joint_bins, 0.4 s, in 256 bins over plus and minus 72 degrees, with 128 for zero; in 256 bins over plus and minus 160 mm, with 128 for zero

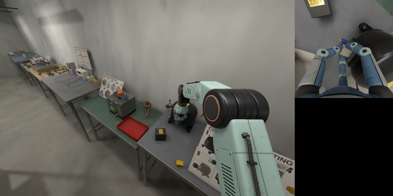R joints 8 33 77 1 56 36, 591 -77 152, 10 -1 -99, 71 -70 8, 17, tips 0 -13 148, 17 4 149, -18 5 150. Torso joints 278. Base. Camera 59 203 698, 83 -8 -54, -10 -99 0

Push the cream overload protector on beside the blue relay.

127 126 132 128 126 129 1 128 140 121 128 128 128 128 128 127 128 128 128 128
